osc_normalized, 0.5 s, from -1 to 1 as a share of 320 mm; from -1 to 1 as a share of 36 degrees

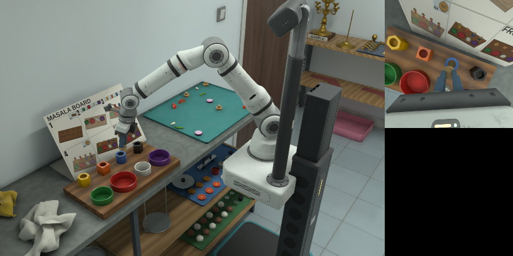R 511 431 135, 20 9 -98, 43 -90 0, 15. Base. Camera -558 1335 1043, 52 -68 -52, -79 -61 1

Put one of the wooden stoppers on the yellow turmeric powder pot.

[0.045, 0.444, 0.015, -0.003, 0.001, 0.118, 0.84, 0.000, 0.000, 0.000]
